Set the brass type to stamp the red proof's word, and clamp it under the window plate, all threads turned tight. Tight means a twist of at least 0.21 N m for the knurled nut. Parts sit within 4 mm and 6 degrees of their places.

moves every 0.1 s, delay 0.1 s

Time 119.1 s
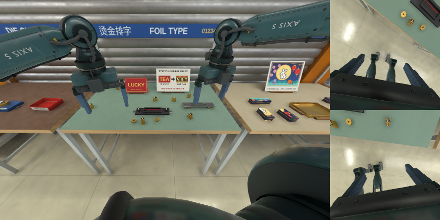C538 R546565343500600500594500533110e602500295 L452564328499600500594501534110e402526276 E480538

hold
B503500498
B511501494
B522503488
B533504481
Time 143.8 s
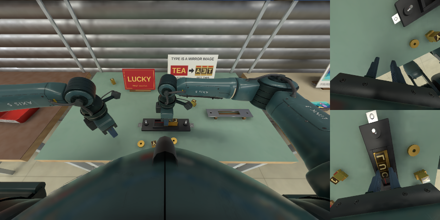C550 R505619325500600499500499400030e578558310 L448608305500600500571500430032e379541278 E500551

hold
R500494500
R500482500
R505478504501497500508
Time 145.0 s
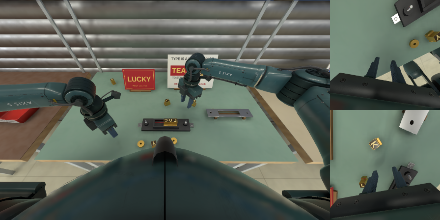C550 R536612352500600499564500423040e594551305 L448608305500600500571500430032e379541278 E500551

R531510527501479499500
R517511516501487499500
R507506507
hold
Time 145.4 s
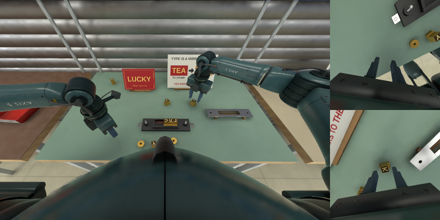C550 R545615361500600500579500438040e595552305 L447608305500600500571500430032e379541278 E500551

R500500499500500500500
hold
hold
R499509499
R498518499
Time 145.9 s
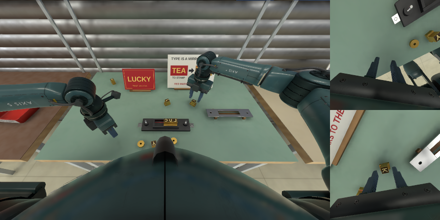C550 R545616360500600500579500438040e595552305 L448608305500600500571500430032e379541278 E500551

R499518499
R500512499500500500460
R500507500
R500504500
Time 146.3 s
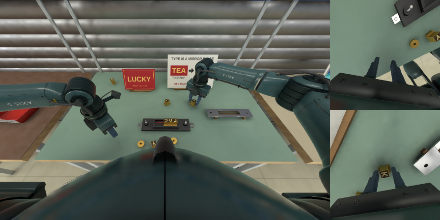C550 R544622360500600500579500438027e594555305 L448608305500600500571500430032e379541278 E500551

hold
R500501500
hold
hold
R500489500
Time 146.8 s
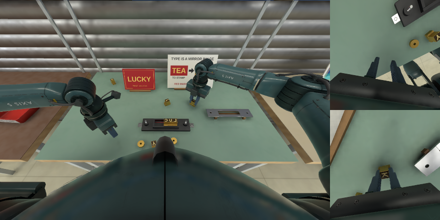C550 R544622360500600500579500438021e594555305 L448608305500600500571500430032e379541278 E500551

R499476499500501500500
R490464493500505500500
R478463484500511500500
R462475473500520500500
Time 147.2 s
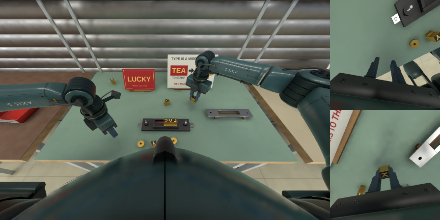C550 R540610357500600500573500432021e594550305 L447608305500600500571500430032e379541278 E500551

R448490463499527500500e484494508
R442498458499531500500e477500510
R441499457499532501500e471503511
R442500457499532501500
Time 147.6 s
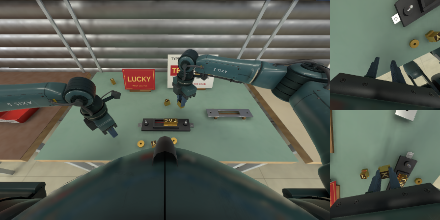C550 R517607340500600500539500408021e585549309 L448608305500600500571500430032e379541278 E500551

R444499459499531500500
R456499468499525500500
R470502478500517501500
R483513488500510501500
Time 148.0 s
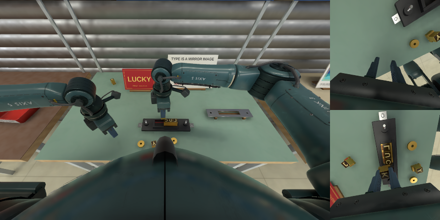C550 R498608327500600500504500400021e572551312 L448608305500600500571500430032e379541278 E500551

R492523494500505500500
R497518498
R499507500
hold
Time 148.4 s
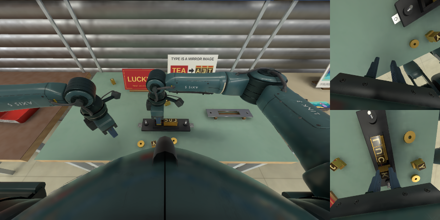C550 R496615325500600500500500400021e570555312 L448608305500600500571500430032e379541278 E500551

hold
R505502501
R508504501
R507507501
R504509501
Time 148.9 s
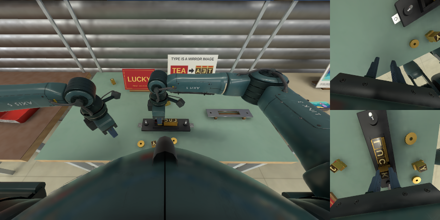C550 R498616325500600500500500400021e572556312 L447608305500600500571500430032e379541278 E500551

R504509500
R505508501
R504504501
hold
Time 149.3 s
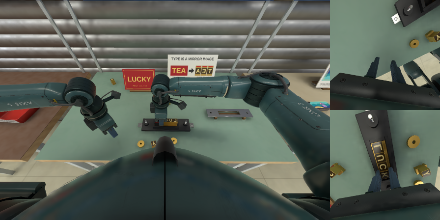C550 R499619325500600500500500400021e573557311 L448608305500600500571500430032e379541278 E500551

hold
hold
R502501501500500500511
hold
hold
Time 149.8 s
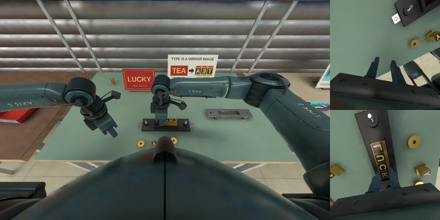C550 R499620325499600500500500400026e573557311 L448608305500600500571500430032e379541278 E500551

hold
hold
hold
R500493500
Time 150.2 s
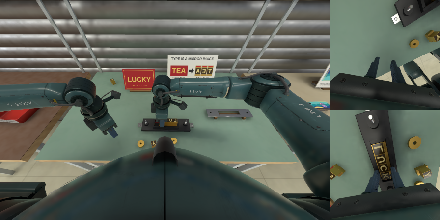C550 R500620326500600500500500400032e573557311 L448608305500600500571500430032e379541278 E500551

R500481500
R507477501500500500538 L506501499500502500508
R519484503 L518503497500506500500
R538493507 L536505494500513500500
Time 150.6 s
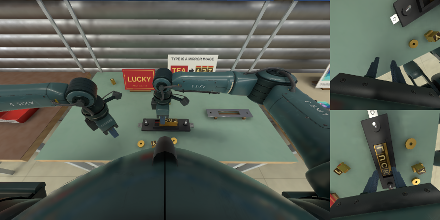C550 R503612326500600500500500400047e577553311 L451608305500600501569500427040e381541281 E500551

R556498512 L555508490499519500500
R569500514500500499500 L567508488500523500500e557504556
R573501514 L570504488500525500500
R573501514 L560504489500522500500
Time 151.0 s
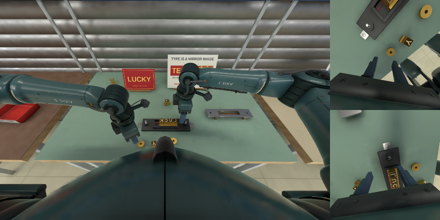C550 R530612331500600500500500400070e599552302 L476611300499600500542500409040e403543302 E500551

R573500514 L545509491500516499500
R572500514 L526510495500509499500
R572500514501500499500 L511506498
R572500514
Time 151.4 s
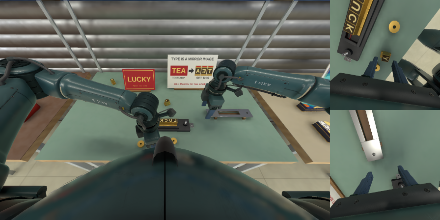C550 R561612337500600500500500400070e617550288 L490614298500600500527500404040e417546309 E500551

R572500513
R563504512
R547510509e509498487
R527510505
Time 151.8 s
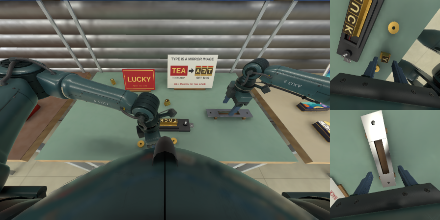C550 R587614341499600500500500400070e625549277 L490614298500600500528500404040e417546309 E500551

R511505502
hold
hold
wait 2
L501509500500502500500
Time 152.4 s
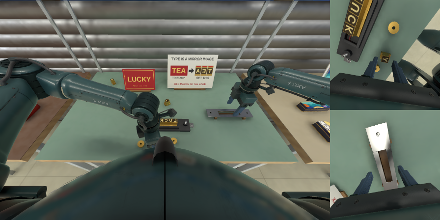C550 R590615342500600500500500400070e625549277 L490614298500600500528500404040e417546309 E500551

L502518500500504500500
L501518499
L500512500500501500460
L500507500
